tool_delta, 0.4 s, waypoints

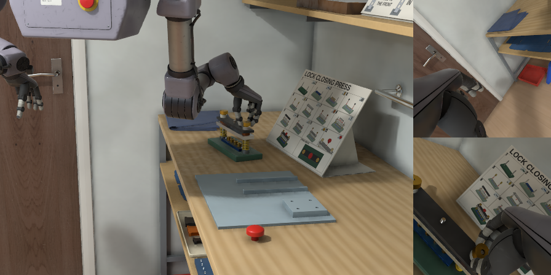R 135 465 1854, 0 100 -1, 83 0 56, 21, tips 15 29 124, 22 64 125, 5 66 125, -12 43 56, -28 40 51. L -554 415 1776, 0 100 0, -21 0 -98, 96, tips 15 12 123, 26 -105 124, 5 -106 125, -16 -106 122, -40 -102 103. Base. Camera 589, 0 27 96, 100 -1 0

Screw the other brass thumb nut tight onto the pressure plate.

R500500499500500518485t506532487i499484494m500483493r500500500l500500500 L500500500t500500500 B500500500
